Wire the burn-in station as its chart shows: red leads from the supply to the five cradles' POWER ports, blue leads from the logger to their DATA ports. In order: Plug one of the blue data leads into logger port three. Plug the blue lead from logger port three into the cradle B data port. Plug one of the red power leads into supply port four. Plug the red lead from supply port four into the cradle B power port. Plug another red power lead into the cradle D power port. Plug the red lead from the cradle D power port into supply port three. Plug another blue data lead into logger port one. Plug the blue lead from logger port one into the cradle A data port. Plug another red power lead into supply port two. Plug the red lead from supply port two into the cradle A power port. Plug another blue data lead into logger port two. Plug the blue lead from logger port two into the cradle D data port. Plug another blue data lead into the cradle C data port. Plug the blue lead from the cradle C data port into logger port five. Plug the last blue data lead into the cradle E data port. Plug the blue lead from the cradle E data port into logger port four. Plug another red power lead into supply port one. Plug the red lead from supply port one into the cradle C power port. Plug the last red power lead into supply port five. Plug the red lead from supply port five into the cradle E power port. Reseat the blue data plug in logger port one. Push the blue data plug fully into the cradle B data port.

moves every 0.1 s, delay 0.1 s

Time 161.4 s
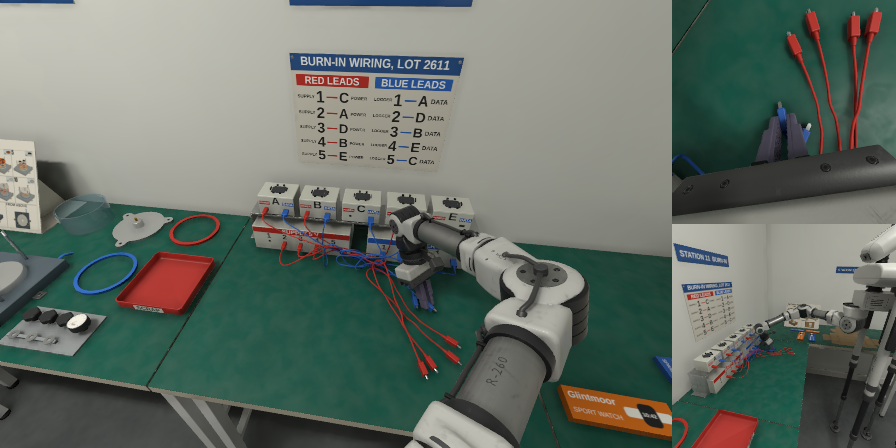C539 R562662367530587460421500439009e568579309 E507539

hold
hold
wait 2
R500488497
R499474493
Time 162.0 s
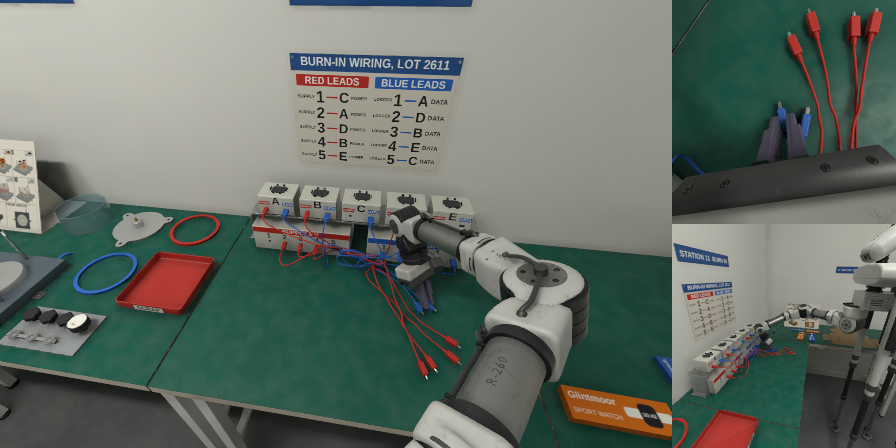C539 R562661367530587460421500439009e568579309 E507539

R499459488499499501500e510474487
R500451485498495502500e507460487
R504448488494485505500e502454488
R508452493490475508500e499465492
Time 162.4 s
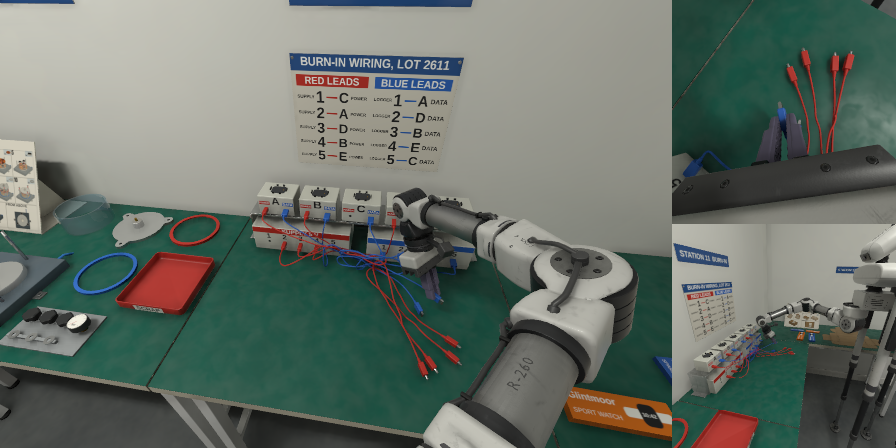C539 R562644362531587461424498435009e571568304 E507539

R511465499486468509500e497481497
R512478503484465508500e495492503
R513485507483464506500e492494507
R514487508483464504500e491493508
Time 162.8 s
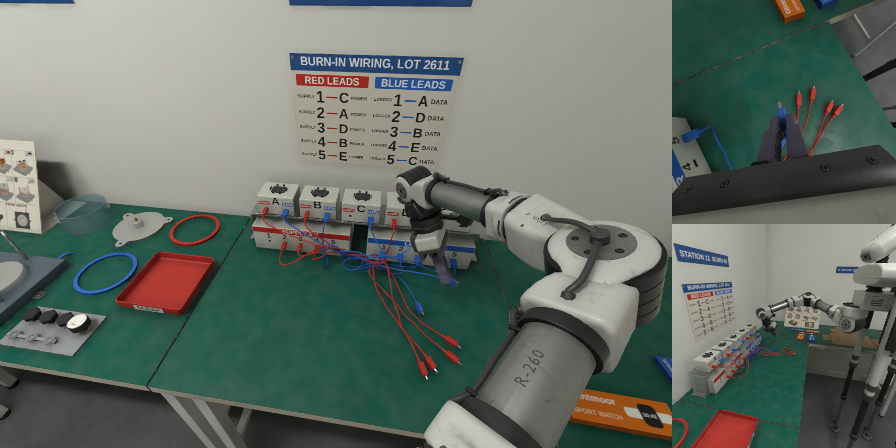C539 R566630362539583459463474411009e570558303 E507539

R513488509482464502500e490492508
R514489510482463499500e490491507
R514491513482463497500e490490506
R514492514483463495500e492490504
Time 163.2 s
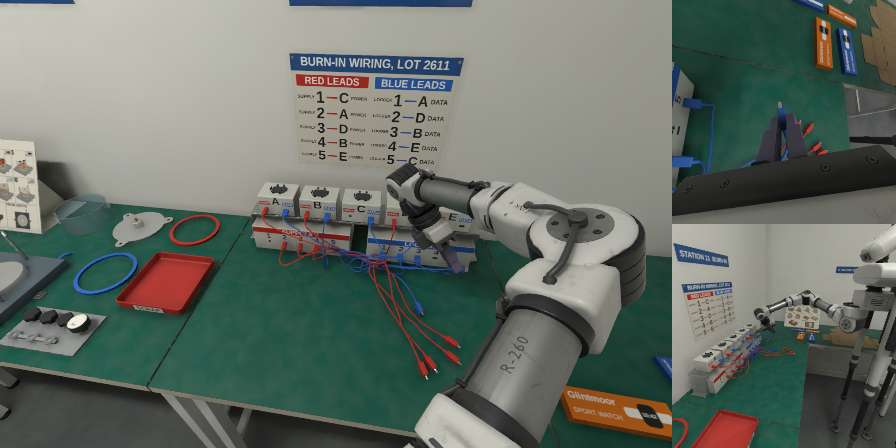C539 R572625366558573464511450414009e566555306 E507539

R514492516483464493500e495492501
R514494518484463491500e498493499
R515495520486463488500e499490496
R516496521488463487500e505493492
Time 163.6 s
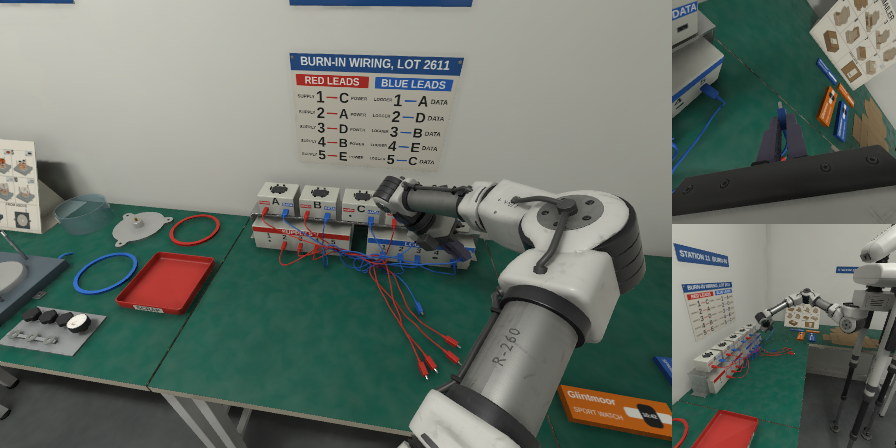C539 R578622373580559485543429444009e564552307 E507539

R515498521489464485500e514503487
R515498523490465483500e520512484
R514502526491467479500e520522487
R513506529492471475500e514528495
